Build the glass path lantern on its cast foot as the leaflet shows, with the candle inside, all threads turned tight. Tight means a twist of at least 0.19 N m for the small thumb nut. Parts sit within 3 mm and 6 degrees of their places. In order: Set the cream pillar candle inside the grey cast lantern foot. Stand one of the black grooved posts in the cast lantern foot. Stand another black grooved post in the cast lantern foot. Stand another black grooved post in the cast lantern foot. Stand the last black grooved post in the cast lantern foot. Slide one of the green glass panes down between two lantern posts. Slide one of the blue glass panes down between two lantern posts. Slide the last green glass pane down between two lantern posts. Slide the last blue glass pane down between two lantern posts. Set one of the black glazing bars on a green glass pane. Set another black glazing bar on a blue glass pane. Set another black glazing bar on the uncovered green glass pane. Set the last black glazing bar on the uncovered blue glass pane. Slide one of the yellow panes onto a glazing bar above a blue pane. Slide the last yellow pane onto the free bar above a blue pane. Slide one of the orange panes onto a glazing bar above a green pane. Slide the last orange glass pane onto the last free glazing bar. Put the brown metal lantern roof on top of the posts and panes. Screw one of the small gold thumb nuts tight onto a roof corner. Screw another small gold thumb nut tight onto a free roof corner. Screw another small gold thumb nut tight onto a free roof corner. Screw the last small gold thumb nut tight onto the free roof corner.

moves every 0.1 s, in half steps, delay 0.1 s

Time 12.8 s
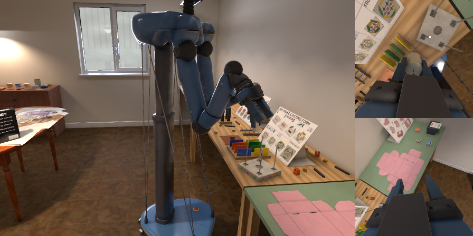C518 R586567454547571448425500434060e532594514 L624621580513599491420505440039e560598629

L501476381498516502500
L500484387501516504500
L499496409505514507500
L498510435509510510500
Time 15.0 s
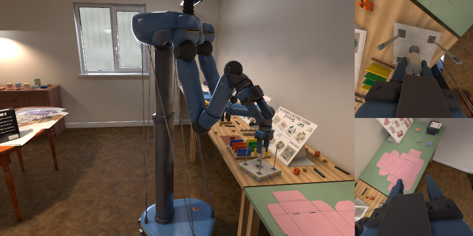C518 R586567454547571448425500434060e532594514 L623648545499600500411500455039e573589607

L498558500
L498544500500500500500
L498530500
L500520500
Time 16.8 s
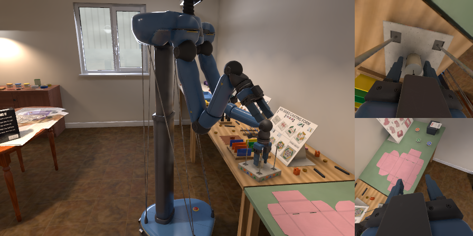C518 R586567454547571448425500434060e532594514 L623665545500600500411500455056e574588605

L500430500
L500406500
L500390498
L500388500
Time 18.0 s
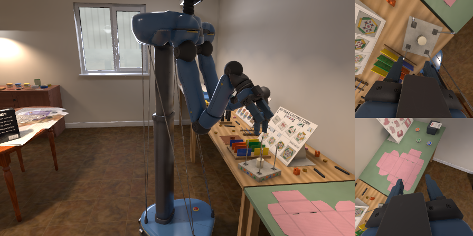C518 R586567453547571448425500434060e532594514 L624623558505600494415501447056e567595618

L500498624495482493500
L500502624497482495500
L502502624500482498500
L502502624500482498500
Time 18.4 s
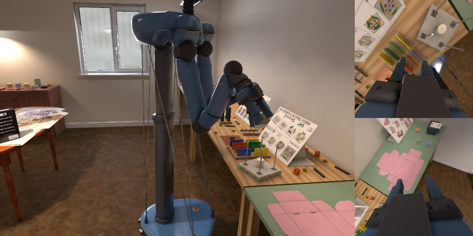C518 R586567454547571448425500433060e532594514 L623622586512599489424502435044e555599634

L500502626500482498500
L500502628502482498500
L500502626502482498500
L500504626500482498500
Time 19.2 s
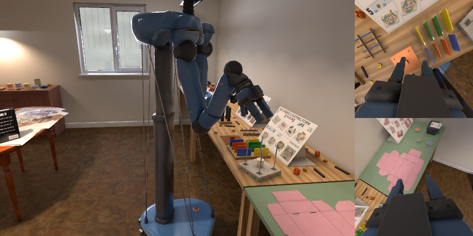C518 R586567454547571448425500434060e532594514 L624622645518598491446502416044e542600640

L501502628501482496500
L500502628501482496500
L500502628500482498500
L501502628500482500500
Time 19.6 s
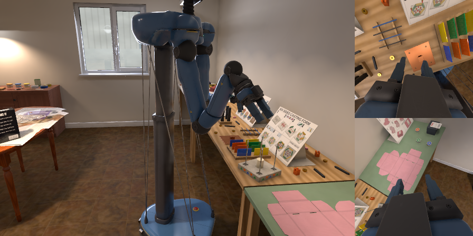C518 R586567454547571448425500434060e532594514 L623622672521597492458502409044e548600642

L501502630498482500500
L501502628498482500500
L501500628498482498500
L500500628499482496500
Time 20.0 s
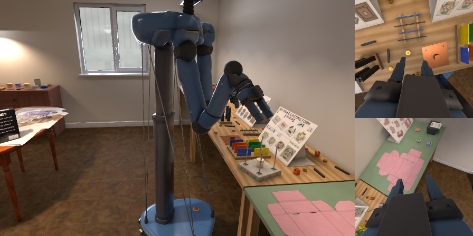C518 R586567454547571448425500433060e532594514 L624623700523597493470500405044e558598653

L500500628501482496500
L501500630501482496500
L501502630501482494500
L501504630501482494500
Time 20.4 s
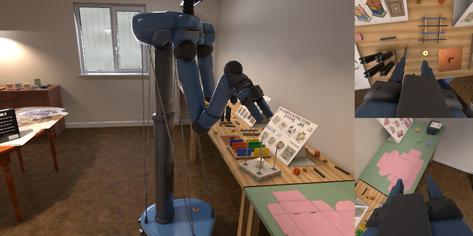C518 R586567454547571448425500434060e532594514 L624623728526596495483499401044e565593669

L501506630501480494500
L500508626501480494500
L499516615501482494500
L500524601503482496500
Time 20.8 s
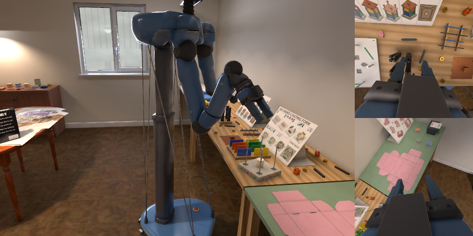C518 R586567454547571448425500433060e532594514 L624624756531595498497499400044e569584687

L499532569503486496500
L500536536503490496500
L502536514
L501530504
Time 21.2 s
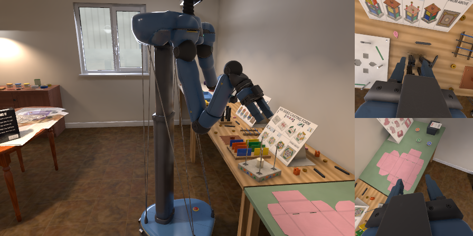C518 R586567454547571448425500434060e532594514 L624631771534594502507499400044e571576697

L500518500
hold
hold
hold
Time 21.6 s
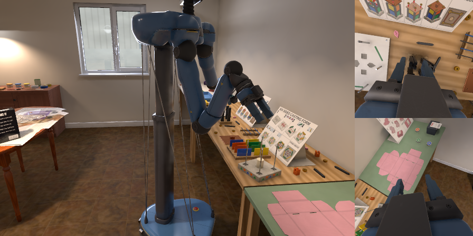C518 R586567454547571448425500434060e532594514 L624635772534594503508500400044e571575697

hold
L496518497500502500500
L494540497500504500500
L496556497
L498564500
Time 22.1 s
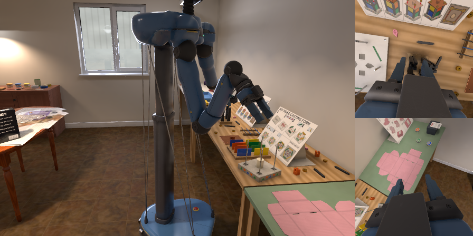C518 R586567454547571448425500434060e532594514 L623640771534594502506500400044e571575698

L500556500
L500536502
L500518500
hold
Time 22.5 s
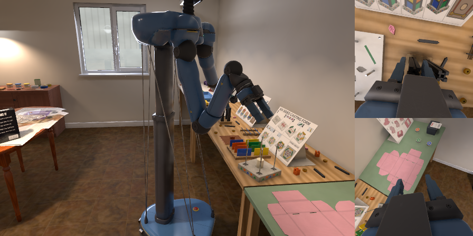C518 R586567454547571448425500434060e532594514 L623651771534594502506500400044e572572701

hold
L498498500500500502468
L500500500
L500502500
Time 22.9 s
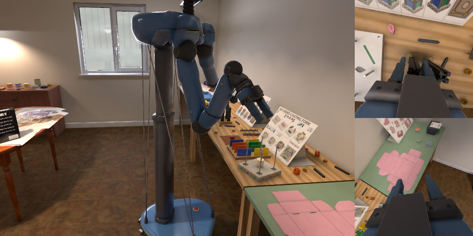C518 R586567454547571448425500434060e532594514 L623652771534594502506500400044e572571701

L500502500
hold
hold
hold
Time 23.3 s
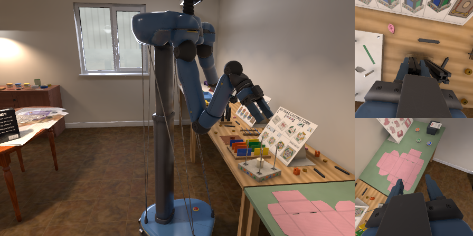C518 R586567454547571448425500434060e532594514 L623653771534594502506500400028e573571701

hold
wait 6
L500482500
L502462500
L506440499500502498500
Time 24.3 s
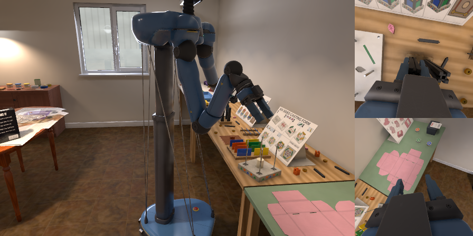C518 R586567454547571448425500434060e532594514 L623652771534594502506500400028e572572701

L517424497500504498500
L541418486502506500500
L567420474504510501500
L583428463504512499500
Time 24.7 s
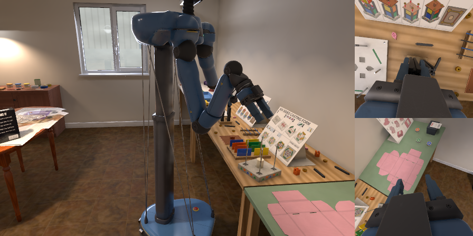C518 R586567454547571448425500434060e532594514 L628636770534594502504501400028e573575697

L593434454505512497500
L596442447505514497500
L594448442505514497500
L593450438505514497500
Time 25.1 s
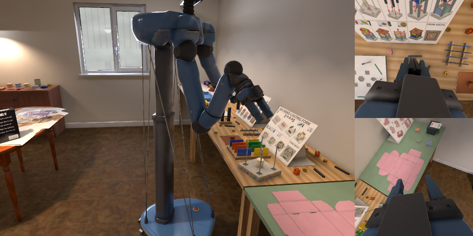C518 R586567454547571448425500434060e532594514 L648621760535593502494505400028e582574693

L590452432505514497500
L589454423505514497500
L589456415505514497500
L586456407505516495500
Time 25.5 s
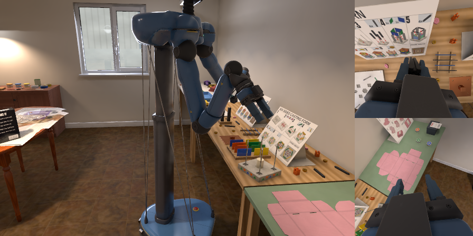C518 R586567454547571448425500434060e532594514 L668611745538593502483509402028e591572687

L583456402503516494500
L576458395503516496500
L569462390503514496500
L564466383501514496500
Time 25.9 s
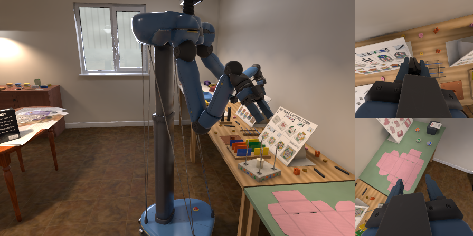C518 R586567454547571448425500434060e532594514 L687601723541591500472513405028e600571679

L558466378501516496500
L549468376501516496500
L541470375501516496500
L535474374501514496500
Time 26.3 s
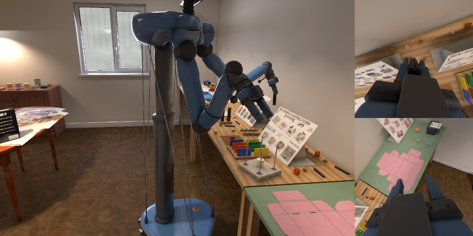C518 R586567454547571448425500434060e532594514 L700594696543590497462515409028e607571668

L527476373500514498500
L519478373498514498500
L512478374498514498500
L506482375498514498500
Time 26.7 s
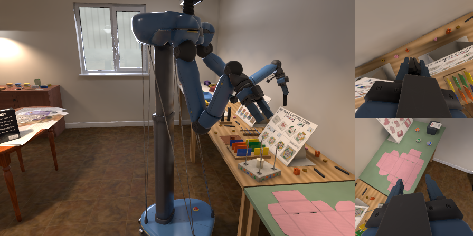C518 R586567454547571448425500434060e532594514 L706588667544589492452516414028e610571655

L500482376498514498500
L492482375498514498500
L486482372498516498500
L478486371498516498500
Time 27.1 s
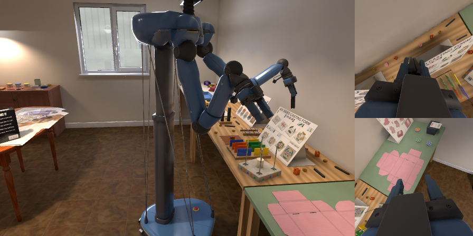C518 R586567454547571448425500434060e532594514 L706585639545588487444516419028e611572643

L473488370498514500500
L464490371498514500500
L456492371498516500500
L446494374498516502500
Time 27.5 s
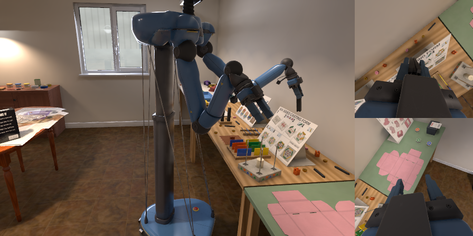C518 R586567454547571448425500434060e532594514 L700582610544588481435516426028e608574631

L439498379498516502500
L432502384498516502500
L427502387498514502500
L422504392497514504500
